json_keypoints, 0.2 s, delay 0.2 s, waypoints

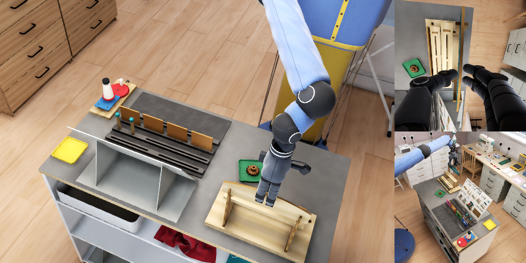R 1037 63 1133, 6 0 -100, 100 3 6, 11, tips 0 -18 176, 15 15 178, -15 16 178. Base. Camera 1704 129 2095, -61 -27 -74, -44 90 3
{"arm": {"points": [1029.2, 62.8, 1252.6, 1021.3, 62.9, 1131.8, 1052.1, 63.8, 1133.8], "thumb": [0.0, -17.8, 176.1], "index": [15.2, 15.3, 178.1], "middle": [-15.2, 15.7, 177.6]}, "base": [0.0, 0.0, 0.000]}

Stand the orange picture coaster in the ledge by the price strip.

{"arm": {"points": [1016.5, 41.2, 1280.1, 1008.1, 41.6, 1159.2, 1041.2, 42.8, 1161.5], "thumb": [0.0, -18.7, 176.1], "index": [15.2, 16.9, 178.0], "middle": [-15.2, 16.7, 177.5]}}
